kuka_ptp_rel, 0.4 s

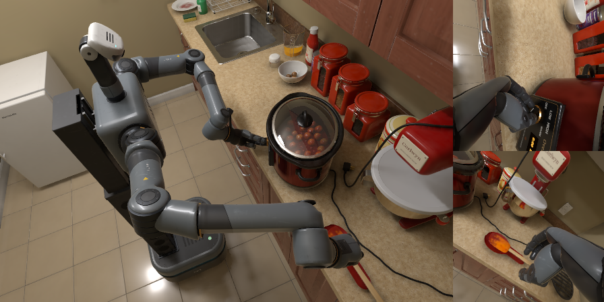R joints 88 115 -100 79 122 -52 -25, 464 -690 1113, -3 -2 -100, 100 -3 -3, 29, tips 16 24 124, 26 69 124, 6 69 124, -13 40 66. L joints 75 24 -82 105 -157 78 44, 512 -143 988, 74 -65 -17, -27 -52 81, 8, tips 17 -32 123, 25 -59 125, 6 -55 124, -13 -40 66. Torso joints 702. Camera 201 -859 1904, 13 62 -77, 93 -36 -13

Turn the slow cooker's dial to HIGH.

R: PTP_REL {A1 -0.08, A2 -0.20, A3 -0.16, A4 -0.29, A5 0.28, A6 0.11, A7 -0.26}
L: PTP_REL {A1 9.47, A2 -5.34, A3 -7.79, A4 -3.77, A5 3.37, A6 5.55, A7 0.49}
L: GRIP(0.0)
L: SET_thumb({thumb_x 0.1, thumb_y -4.5, thumb_z -1.2})
L: SET_index({index_x 0.0, index_y 3.9, index_z -1.1})
L: SET_middle({middle_x 0.0, middle_y 2.1, middle_z -0.9})
L: SET_ring({ring_x 0.0, ring_y -0.1, ring_z -2.7})
